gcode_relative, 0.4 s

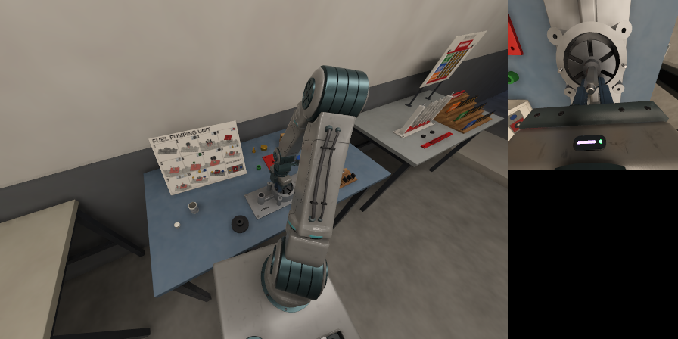R 428 -127 72, 0 0 -100, -98 -18 0, 19. Base. Camera -2 127 759, 63 -19 -75, -29 -96 0

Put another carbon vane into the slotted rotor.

G91 G1 X-0.5 Y-0.3 Z69.1 A-0.1 B0.0 C10.0 S19.0
